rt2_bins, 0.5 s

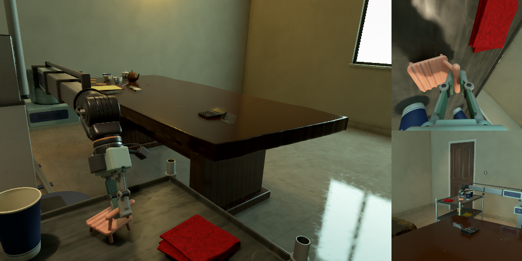R -64 -1084 842, -6 -51 -86, 29 -83 48, 11. Base. Camera -285 -1596 1200, 61 73 -30, 78 -63 4

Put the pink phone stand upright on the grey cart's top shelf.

0 128 128 127 128 128 128 166 128 128 128
